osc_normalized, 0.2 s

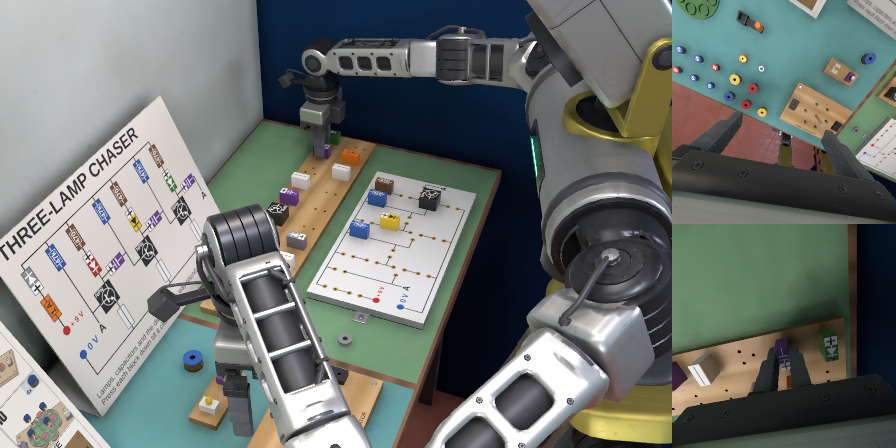R 434 -576 794, 0 0 -100, -25 -97 0, 15. L 408 206 1006, 0 0 -100, 0 -100 0, 110. Base. Camera 256 757 1704, 8 -77 -64, -99 -12 1

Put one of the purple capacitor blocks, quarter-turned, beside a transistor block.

[0.000, 0.000, 0.022, 0.000, 0.000, 0.000, 1.00, 0.000, 0.000, 0.000, 0.000, 0.000, 0.000, -1.00, 0.000, 0.000, 0.000]
